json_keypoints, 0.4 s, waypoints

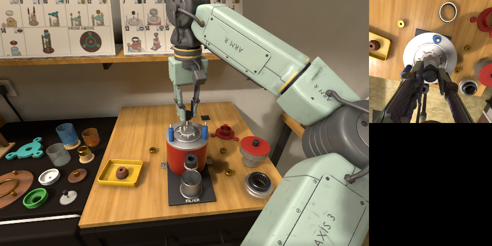R 671 -18 213, 0 0 -100, 30 -95 0, 23. Base. Head -1 35. Camera 244 -2 475, 82 -1 -57, -2 -100 0
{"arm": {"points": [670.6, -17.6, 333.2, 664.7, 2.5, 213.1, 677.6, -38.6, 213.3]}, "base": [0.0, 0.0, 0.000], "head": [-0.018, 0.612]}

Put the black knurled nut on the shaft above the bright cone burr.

{"arm": {"points": [670.8, -17.7, 327.8, 666.2, -1.7, 207.7, 676.4, -34.6, 207.9]}, "head": [-0.020, 0.611]}
